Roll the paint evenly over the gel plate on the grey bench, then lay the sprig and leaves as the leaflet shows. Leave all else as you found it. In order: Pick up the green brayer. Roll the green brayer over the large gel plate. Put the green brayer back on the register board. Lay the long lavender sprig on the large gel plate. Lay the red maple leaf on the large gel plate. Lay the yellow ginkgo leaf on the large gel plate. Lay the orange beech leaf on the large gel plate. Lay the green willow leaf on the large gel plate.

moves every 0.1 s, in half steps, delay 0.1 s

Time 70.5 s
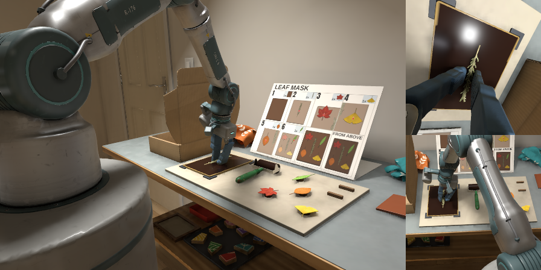C514 R506587502487598516438479576017e483452436

R500496500500500500507
hold
hold
hold
hold
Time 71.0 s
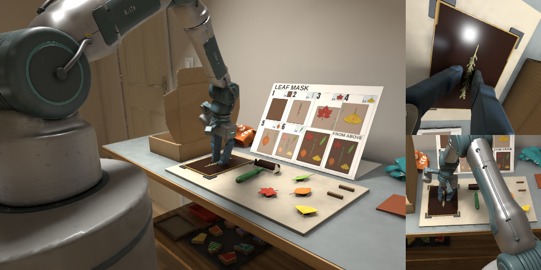C514 R506587502487598516438479576024e483452436

R499498497
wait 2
R498478499500502500534
R500458493
R514452468498508499500
R529458440497514498500
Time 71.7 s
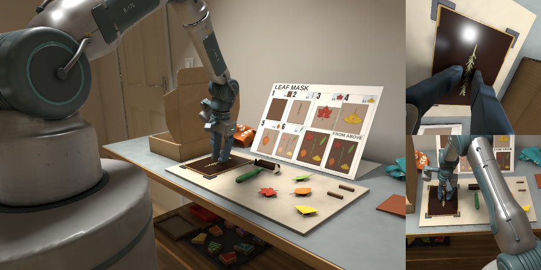C514 R507582501487598516439480577030e482446433

R539466423497518498500
R543474414497522498500
R544482410496522498500
R546488409495522497500
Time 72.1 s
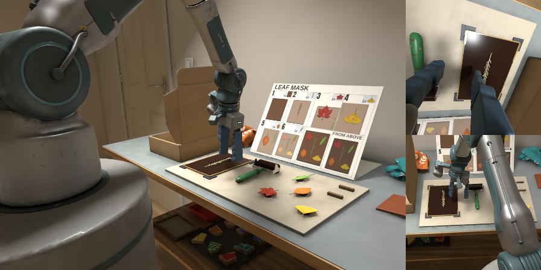C514 R515575484491598516451482586058e486437423

R546494409495522498500
R547498409494522498500
R545502408494522498500
R544504411494522498500
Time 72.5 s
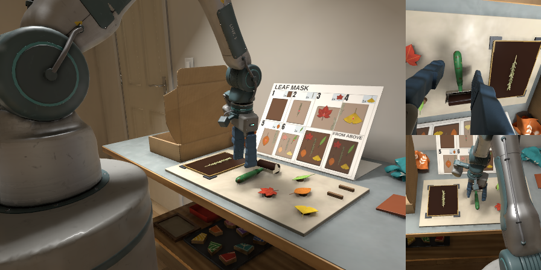C514 R526575464495599514466485593058e492432413

R541506414494520498500
R538508420494520499500
R530506437496516499500
R521504457496510497500
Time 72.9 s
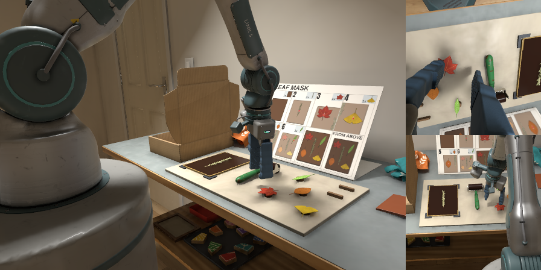C514 R535576446497599511481488597058e498431406

R509502477
hold
hold
hold
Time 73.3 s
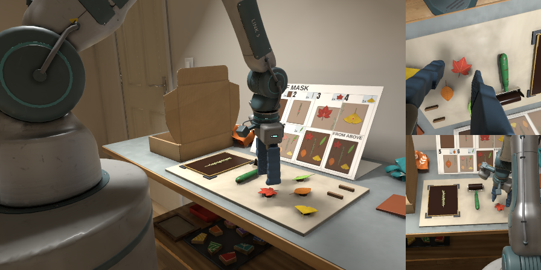C514 R537577442498599510484489598058e498431405

hold
R498496500500502500500
R494504497
R490520497500500500500
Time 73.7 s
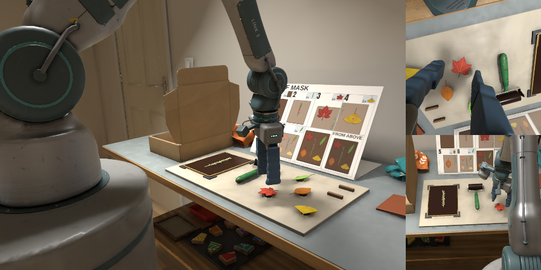C514 R537578442498599510484490598058e498432405

R486532497
R488534497
R492530497
R496528498
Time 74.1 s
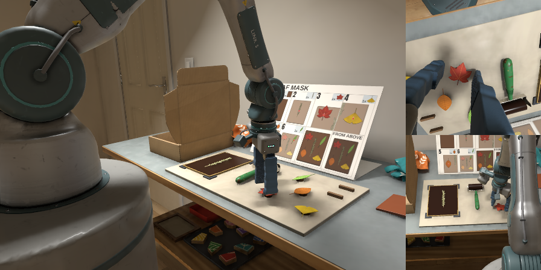C514 R535585442498599510484490598058e501436407

R498522498
R499512494
R499504492
R498500496
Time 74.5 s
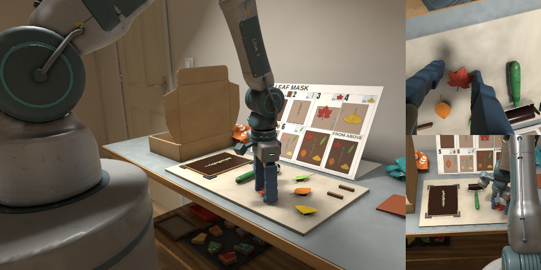C514 R535589441498599510484490598057e503438408

hold
hold
R498498500500500500487
hold
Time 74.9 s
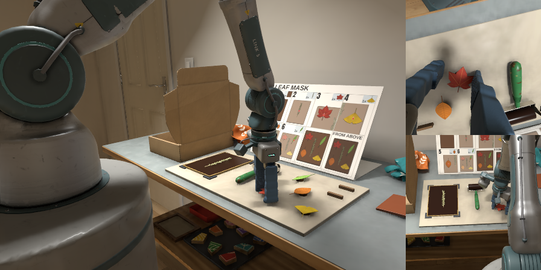C514 R535589441498600510484490598058e503439408

hold
hold
R498494500
R498484500
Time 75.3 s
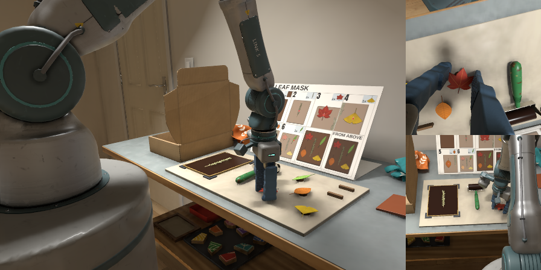C514 R535588441498600510484490598045e503438408

R496478500
R496476498
R498482498
R498490500
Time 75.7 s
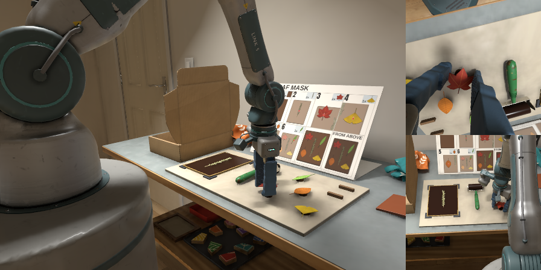C514 R535584440498599510484490598045e501435407

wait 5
R496498500
hold
R496498500
hold
hold
R495478506500490500500
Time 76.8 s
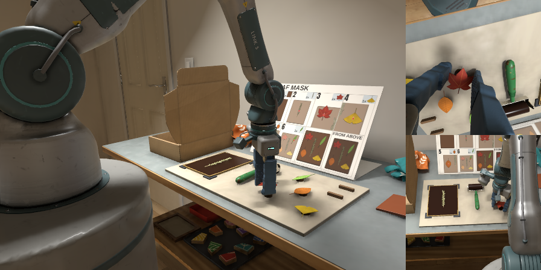C514 R535584441498599510484490598045e501435407

R492460517500476500500
R489462537500450498500
R486474552500424500500
R484484562500412500500
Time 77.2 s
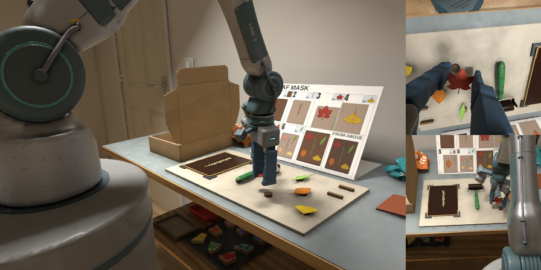C514 R533578446496599509458490590045e497433409

R482486565500408500500
R480486565500406500500
R482486566500406500500
R482488566501406502500
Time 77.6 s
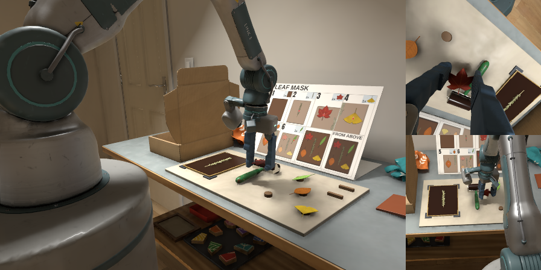C514 R530576461491600504409490541045e494437417

R483490565501406502500
R484494562500406500500
R483494564502406500500
R484496564502408500500
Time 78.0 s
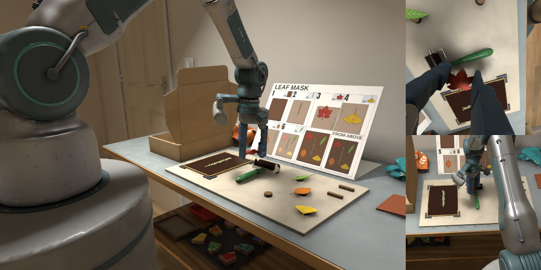C514 R527574475490599496405489471045e490443425

R484500564501408498500
R484502565501406498500
R485504565500406500500
R486504564500406500500
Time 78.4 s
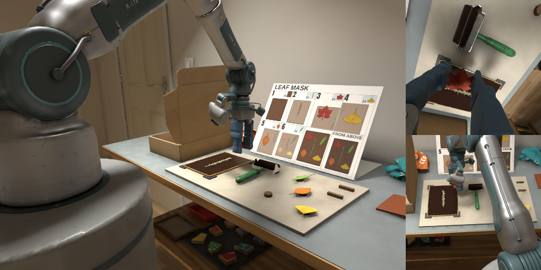C514 R523575490494599491448489416045e486451434

R486506565502406499500
R486506564502406499500
R486508565502408500500
R486512564500412498500
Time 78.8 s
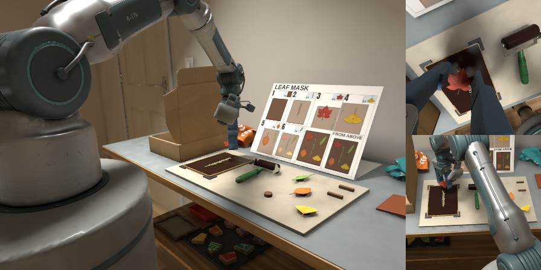C514 R521577504501599489516489402045e482460442

R489516555500420498500
R490528537502446501500
R496538516503474499500
R498536503
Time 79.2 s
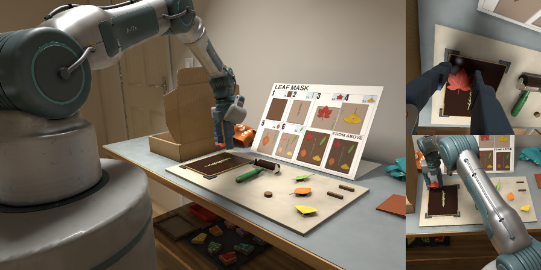C514 R518582515506599491561489421045e479470446

R498524499
R501510498
hold
hold
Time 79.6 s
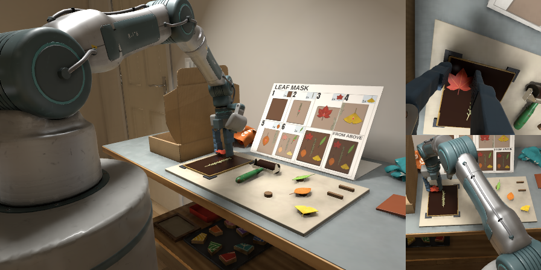C514 R519587515507599492562489422045e480472447

hold
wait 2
R501498496
hold
hold
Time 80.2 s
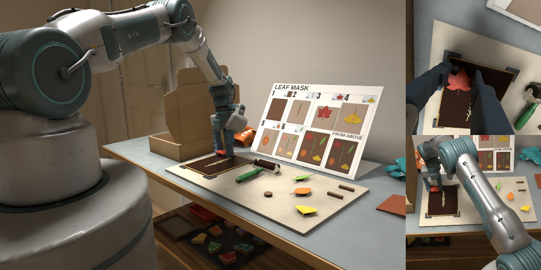C514 R519587515507599492562489422045e480472447

R500496497
hold
R500496497500500500507
hold
hold
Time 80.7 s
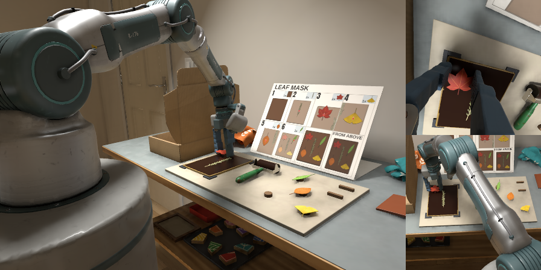C514 R519587515507599492562489422052e480472447

R500498497
hold
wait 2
R502476494500500500512
R503458485500506500500
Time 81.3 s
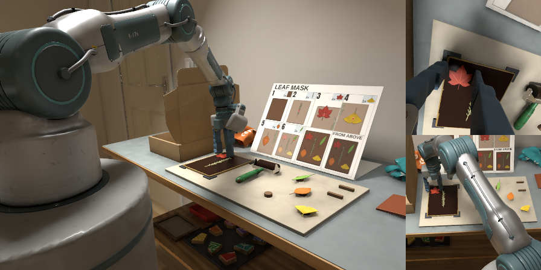C514 R519587515507599492562489422052e480471446

R513452458500530500500
R522462426500554500500
R529472406502570501500
R529480399499576502500
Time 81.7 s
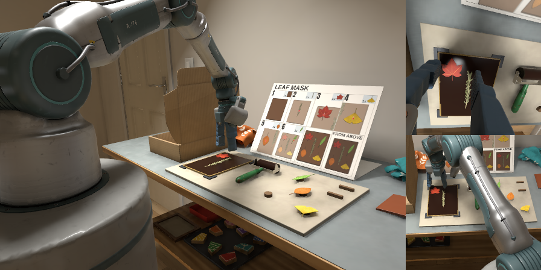C514 R522578504505599491538490408064e483457439

R530484398499578502500
R531486399500578502500
R529486399498580500500
R527488400498580500500
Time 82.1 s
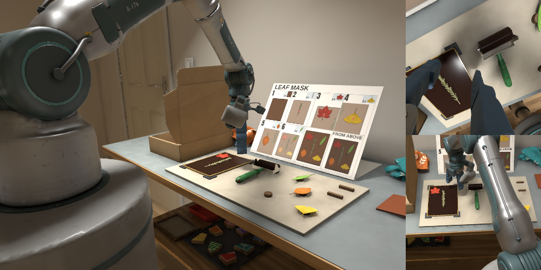C514 R529575482498600491479491403064e490446428

R529490399498578501500
R530492398498578501500
R528496400498578501500
R528498401500578500500
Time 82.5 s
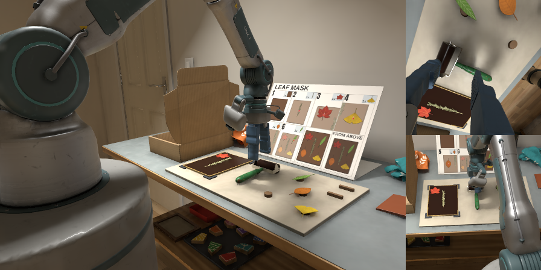C514 R536574460493599493427490432064e496439416

R529502400500578500500
R528504399499578502500
R530504400499578502500
R530506402498578500500
